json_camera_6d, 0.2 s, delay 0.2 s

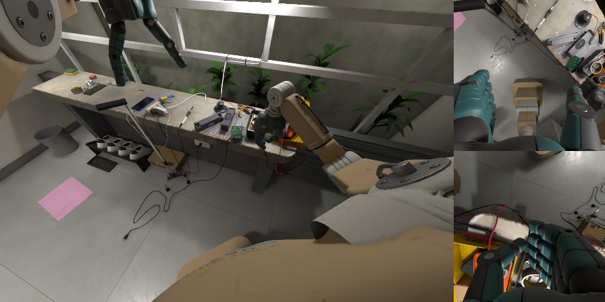R 194 -60 764, 0 54 84, -100 -3 2, 3, tips 0 -20 180, 43 9 184, 14 9 184, -14 9 184, -43 9 184. L -239 -267 474, 0 62 78, 91 -33 26, 156, tips 0 97 180, 43 -93 183, 14 -93 183, -14 -93 183, -43 -93 183. Camera 634, 0 -63 -78
{"right": {"position": [0.194, -0.060, 0.764], "rotation": [-0.041, 0.842, -0.538, -0.999, -0.034, 0.024], "gripper": 0.003, "thumb": [0.000, -0.020, 0.180], "index": [0.043, 0.009, 0.184], "middle": [0.014, 0.009, 0.184], "ring": [-0.014, 0.009, 0.184], "little": [-0.043, 0.009, 0.184]}, "left": {"position": [-0.239, -0.267, 0.474], "rotation": [-0.421, -0.709, 0.566, 0.907, -0.329, 0.264], "gripper": 0.156, "thumb": [0.000, 0.097, 0.180], "index": [0.043, -0.093, 0.183], "middle": [0.014, -0.093, 0.183], "ring": [-0.014, -0.093, 0.183], "little": [-0.043, -0.093, 0.183]}}

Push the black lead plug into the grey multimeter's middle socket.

{"right": {"position": [0.198, -0.089, 0.731], "rotation": [-0.274, 0.869, -0.413, -0.962, -0.254, 0.105], "gripper": 0.000, "thumb": [0.000, -0.012, 0.177], "index": [0.043, 0.005, 0.182], "middle": [0.014, 0.005, 0.182], "ring": [-0.014, 0.005, 0.182], "little": [-0.043, 0.005, 0.182]}, "left": {"position": [-0.238, -0.268, 0.474], "rotation": [-0.421, -0.710, 0.564, 0.907, -0.329, 0.263], "gripper": 0.156, "thumb": [0.000, 0.097, 0.180], "index": [0.043, -0.093, 0.183], "middle": [0.014, -0.093, 0.183], "ring": [-0.014, -0.093, 0.183], "little": [-0.043, -0.093, 0.183]}}
